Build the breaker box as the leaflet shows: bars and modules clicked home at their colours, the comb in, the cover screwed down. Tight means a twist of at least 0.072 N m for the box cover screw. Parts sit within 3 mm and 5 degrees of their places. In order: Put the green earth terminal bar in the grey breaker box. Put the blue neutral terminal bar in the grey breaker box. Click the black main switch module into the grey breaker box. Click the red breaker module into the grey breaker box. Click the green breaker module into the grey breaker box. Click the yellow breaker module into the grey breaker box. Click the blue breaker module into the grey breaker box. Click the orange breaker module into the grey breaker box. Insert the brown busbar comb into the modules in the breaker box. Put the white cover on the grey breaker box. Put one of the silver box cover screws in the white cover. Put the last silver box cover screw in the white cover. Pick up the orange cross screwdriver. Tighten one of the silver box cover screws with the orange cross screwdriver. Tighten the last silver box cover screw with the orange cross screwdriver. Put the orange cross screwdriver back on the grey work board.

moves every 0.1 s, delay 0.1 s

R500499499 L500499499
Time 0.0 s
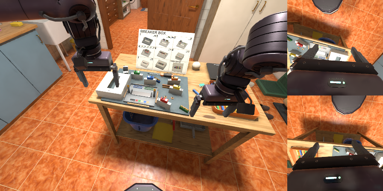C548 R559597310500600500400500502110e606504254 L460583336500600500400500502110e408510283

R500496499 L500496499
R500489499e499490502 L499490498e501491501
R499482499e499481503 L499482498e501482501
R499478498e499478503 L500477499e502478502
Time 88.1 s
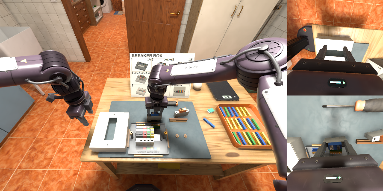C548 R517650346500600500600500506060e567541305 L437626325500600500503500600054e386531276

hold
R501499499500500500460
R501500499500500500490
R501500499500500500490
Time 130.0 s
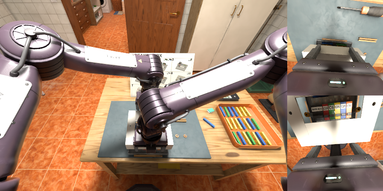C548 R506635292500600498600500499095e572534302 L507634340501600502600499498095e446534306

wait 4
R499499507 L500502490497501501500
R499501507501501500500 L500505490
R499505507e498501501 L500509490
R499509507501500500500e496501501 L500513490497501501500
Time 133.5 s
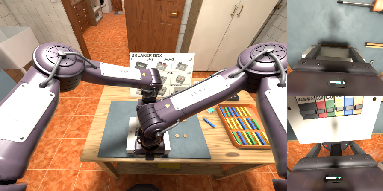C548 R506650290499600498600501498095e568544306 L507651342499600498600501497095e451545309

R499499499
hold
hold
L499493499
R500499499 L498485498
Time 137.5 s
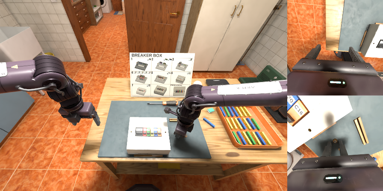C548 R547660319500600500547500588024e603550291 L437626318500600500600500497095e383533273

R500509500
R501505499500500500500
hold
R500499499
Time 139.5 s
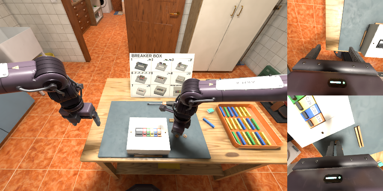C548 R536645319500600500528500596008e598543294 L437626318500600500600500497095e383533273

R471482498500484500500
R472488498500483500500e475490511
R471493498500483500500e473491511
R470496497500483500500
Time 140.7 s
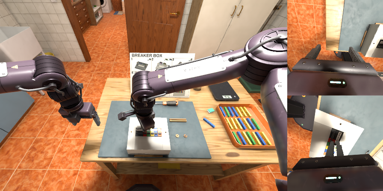C548 R497638317500600500453500588008e562536305 L437625318500600500600500497095e384532273

R474501498500485500500
R478503498500488500500
R487505499500492501500
R495505499500496501500
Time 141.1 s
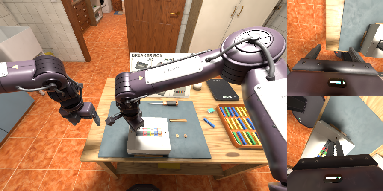C548 R486639317500600500436501577008e552537305 L437625318500600500600500497095e384532273

hold
R501500499
hold
hold
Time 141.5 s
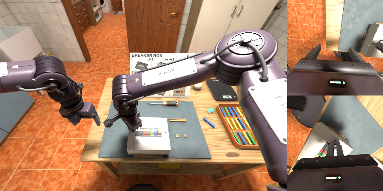C548 R485640317500600499434500575008e551537305 L437625317500600500600500497095e384532273

hold
hold
R502499498
hold
R502499499
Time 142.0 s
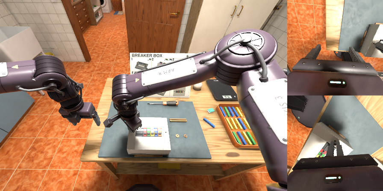C548 R486640317500600499434500575008e552537305 L437625318500600500600500497095e384532273

hold
hold
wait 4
R500502499
R500504499
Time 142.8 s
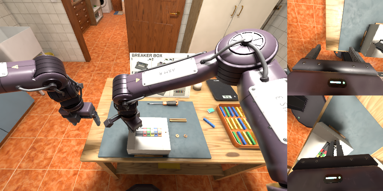C548 R486641317500600499434500576008e552537305 L437625318500600500600500497095e384532273

R500506498
R499507498
R500506499
R501505499
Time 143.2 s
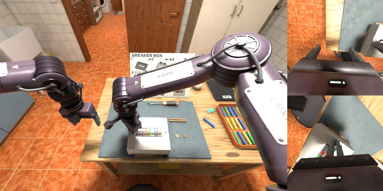C548 R485643317500600499434500576008e551539306 L437625318500600500600500497095e384532273

R501504499
R501503499
R501501499
hold
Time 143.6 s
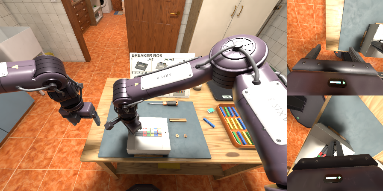C548 R485644317500600500434500575008e550540306 L437625318500600500600500497095e384532273

hold
R500501499500523500500
R500501499500547500500
R500501499500556500500
R500501500500556500500
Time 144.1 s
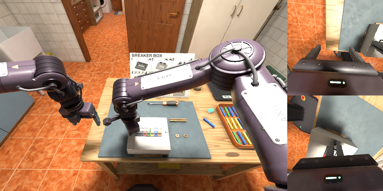C548 R485644317500600500474500597008e552545307 L437625318500600500600500497095e384532273

R500501500500557500500e500507501
R500501500500557500500e499501500
R500501500500557500500e499500500
R500501500500557500500e499501500
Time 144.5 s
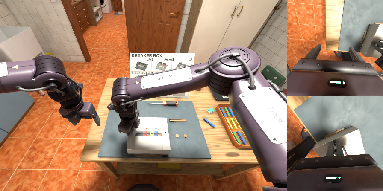C548 R485644317500600499565500576008e552546307 L437625318500600500600500497095e384532273

R501500500501556500500e499500500
R501500500501557500500e502505501
R501500500501557500500e501504501
R501500500501556500500e500499500
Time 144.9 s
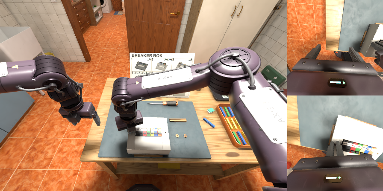C548 R485645317500600500599500511008e553548307 L437626318500600500600500497095e384532273

R501500500501556500500e499501500
R501500500500557500500e499500500
R501500500500556500500e499500500
R501500500501556500500e499500500
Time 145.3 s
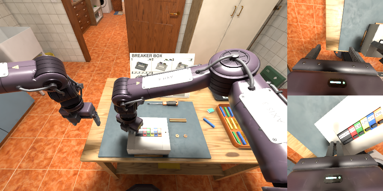C548 R486645317500600500566500425008e553547307 L437626318500600500600500497095e384532273

R501500500501556500500e499500500
R501500500500556500500e499501500
R501500500500556500500e499499500
R501500499501556500500e499500500
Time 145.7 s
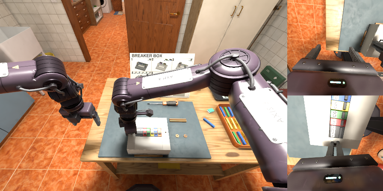C548 R486645317500600500486500401008e553547307 L437626318500600500600500497095e384532273

R501500499501556500500e499500500
R501500499500556500500e499503500
R501500499500556500500
R501500499500552500500
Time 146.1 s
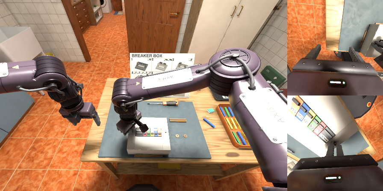C548 R486644317501600500416500446008e554549307 L437625318500600500600500497095e384532273

R501500499500533500500
hold
hold
hold
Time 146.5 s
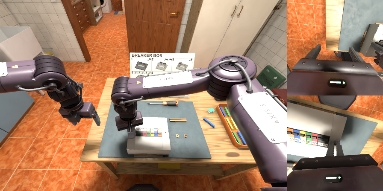C548 R485644317501600500404500472008e554552308 L437625318500600500600500497095e384532273

R501500500500500500514
R501500500500500500509
hold
hold
hold
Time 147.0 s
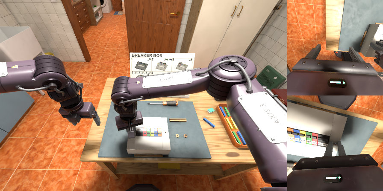C548 R485645317501600500404501472017e554552308 L437625318500600500600500497095e384532273

hold
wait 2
R501493498e498487499
R502487498500498501507e499479498
R506483499500491501500e504481498
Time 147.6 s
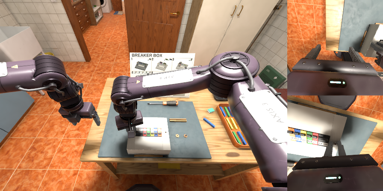C548 R486641317500600500405500469017e554547307 L437625317500600500600500497095e384532273

R512483499500483500500e510484498
R518489500500474500500e514486498
R523495500500466500500e516487497
R526498500500462500500
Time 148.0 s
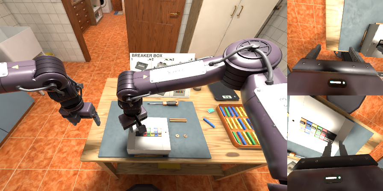C548 R493637317500600500422500437024e560540306 L437625318500600500600500497095e384532273

R526499499500462500500
R525500499500462500500
R525500499500461500500e517488495
R525499500500461500500e516487494
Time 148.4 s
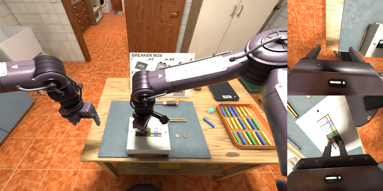C548 R503637317500600500471500404024e569535304 L437625317500600500600500497095e384532273

R526499500500462500500e516487493
R526500499500462500500e516488492
R526499499500461500500e515489492
R526499500500461500500e515488491
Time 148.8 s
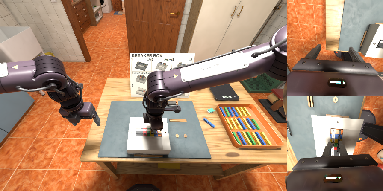C548 R516637317500600500536500407024e576530300 L437625318500600500600500497095e383532273

R525500500500461500500
R525502499500462500500
R525502499500462500500e517498493
R525503500500462500500e519503494
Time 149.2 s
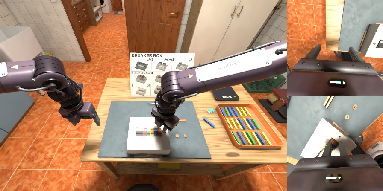C548 R527638317500600500582500442024e583526296 L437625318500600500600500497095e383532273

R526504500500462500500e522510494
R525505500500462500500e523512494
R525506499500462500500e523513493
R525508500500462500500e523517493
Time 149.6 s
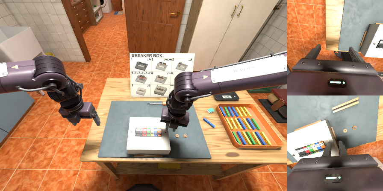C548 R536640318500600500599500489024e594531293 L437625318500600500600500497095e383532273

R525510499500462500500e524521492
R525511500500462500500e520518492
R525512500500461500500e519517491
R525513500501461500500e518518490
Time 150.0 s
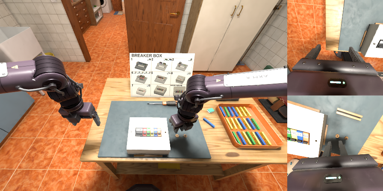C548 R547646318500600499589500546024e603539288 L437625318500600500600500497095e383532273

R524513500501462500500e517514489
R522513499500466500500e515517490
R519513499500471500500e515522490
R512511499500481500500e509516494
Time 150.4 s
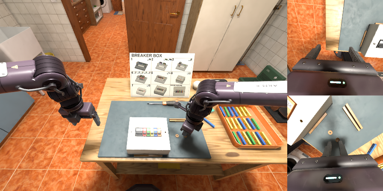C548 R557652318500600500551500586024e611547283 L437626318500600500600500497095e383532273

R506508500500490500500
R502503500
R500500499
hold
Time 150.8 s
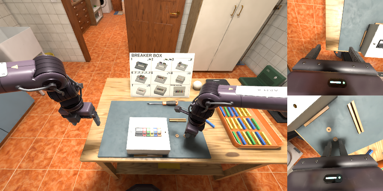C548 R558654318500600500547500588024e612548282 L437625318500600500600500497095e383532273

hold
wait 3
R499500499
hold
hold
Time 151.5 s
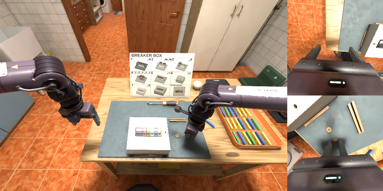C548 R558654318500600500547500588024e612548283 L437625318500600500600500497095e383532273

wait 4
R500502500
R500507500
R501512500
R501515500501500500500
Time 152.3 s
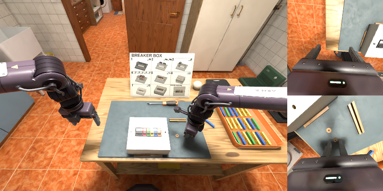C548 R558656318500600499547500588024e611550284 L437625318500600500600500497095e383532273

R500513500
R500508500
R500503500
hold
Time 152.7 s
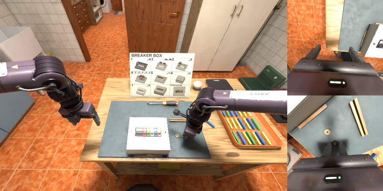C548 R558661319500600500547500588024e610552285 L437625318500600500600500497095e383532273

hold
R500500499500500500476
hold
R500499499
hold
